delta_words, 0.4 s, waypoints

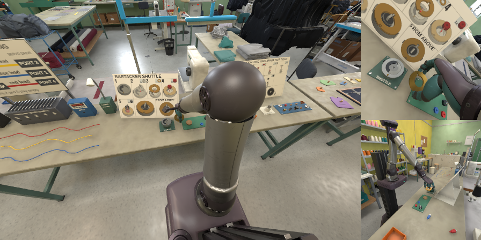R -8 589 506, 0 100 -1, -22 1 98, 58, tips 15 9 125, 24 82 125, 6 83 125, -10 43 56, -22 42 51. Camera 675, 0 78 63, 100 0 0

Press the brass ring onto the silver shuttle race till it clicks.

R left 35 up 5 near 5 cw 12 close 15t502534494i498483498m500483496r500499500l501500500
